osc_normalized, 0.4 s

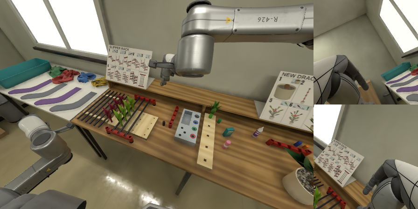R 558 94 454, 25 30 -92, 93 17 31, 14, tips 15 29 134, 17 73 136, 7 47 80, -11 43 71. L 353 639 260, 34 64 -68, -15 -68 -72, 14, tips 15 -29 134, 17 -72 135, 7 -47 80, -11 -44 71. Base. Camera 135 22 713, 71 16 -69, 22 -98 0

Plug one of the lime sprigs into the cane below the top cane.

[0.001, -0.001, 0.000, 0.000, 0.000, 0.000, 0.72, 0.000, 0.000, 0.000, 0.000, 0.000, 0.000, 0.000, 0.000, 0.000, 0.000, 0.000, 0.000, 0.000, -0.001, 0.001, 0.000, 0.000, 0.000, 0.73, 0.000, 0.000, 0.000, 0.000, 0.000, 0.000, 0.000, 0.000, 0.000, 0.000, 0.000, 0.000, 0.161, 0.557, 0.035]
